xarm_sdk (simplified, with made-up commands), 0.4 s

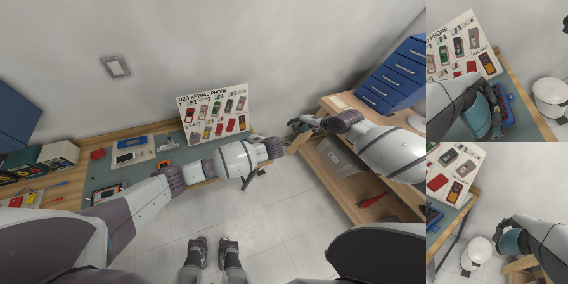R 616 -461 116, -1 0 -100, 98 17 -1, 0, tips 44 96 117, 40 136 150, 7 50 80. L 553 -223 28, 2 -8 -100, -91 -42 1, 12, tips 24 -35 133, 26 -81 136, 9 -54 92. Base. Head 2 56. Camera 111 2 758, 56 2 -83, 3 -100 0
right.set_servo_cartesian([615.9, -461.3, 115.8, -179.6, -0.3, 100.0])
right.set_gripper_position(0)
right.move_thumb(44.2, 95.9, 116.9)
right.move_index(40.3, 136.1, 149.6)
right.move_middle(7.3, 49.7, 80.2)
left.set_servo_cartesian([553.3, -222.6, 28.1, 179.4, -4.6, -65.1])
left.set_gripper_position(84)
left.move_thumb(23.9, -35.4, 133.3)
left.move_index(25.8, -80.9, 135.6)
left.move_middle(8.6, -54.2, 92.3)
base.move(0.0, 0.0, 0.0)
head.move(2.0, 56.0)

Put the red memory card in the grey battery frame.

right.set_gripper_position(3)
right.move_thumb(44.2, 95.8, 116.9)
right.move_index(40.5, 135.2, 149.8)
right.move_middle(7.3, 49.7, 80.1)
left.set_servo_cartesian([550.7, -212.5, 45.9, 179.4, -4.6, -65.1])
left.move_thumb(24.0, -35.4, 133.4)
left.move_index(25.7, -80.1, 135.5)
left.move_middle(8.6, -54.3, 91.9)
base.move(0.0, 0.1, 0.0)
head.move(1.8, 56.0)
